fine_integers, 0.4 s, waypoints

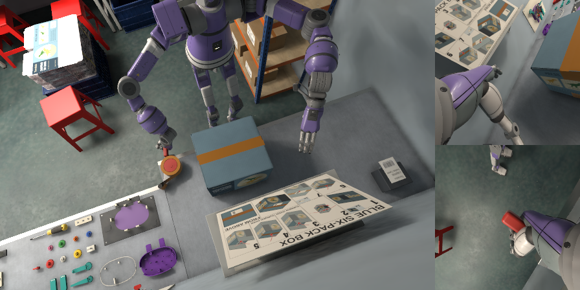R 271 -507 801, -29 -81 -51, 8 51 -86, 0, tips 2 51 112, 20 42 65, 5 40 64, -9 36 61. L 653 128 1154, 17 7 -98, -76 64 -9, 96, tips 15 37 106, 21 -130 107, 4 -130 108, -12 -131 105. Base. Camera 887 -286 2097, -34 7 -94, 40 91 -8
27065,-50747,80116,-3185,-25326,14276,0,242,5139,11176,2033,4212,6480,525,4008,6415,-941,3616,6091,65314,12789,115362,-12534,26730,-161,9600,1491,3664,10631,2141,-12985,10698,397,-12992,10832,-1228,-13067,10463,0,0,0

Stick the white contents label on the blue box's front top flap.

27084,-50743,79899,-3322,-25526,14251,0,708,6896,10408,2022,4241,5843,534,4099,6091,-952,3747,5386,65302,12811,115343,-12535,26735,-164,9600,1494,3687,10612,2147,-12987,10694,404,-12934,10892,-1222,-13068,10458,-3,-8,2
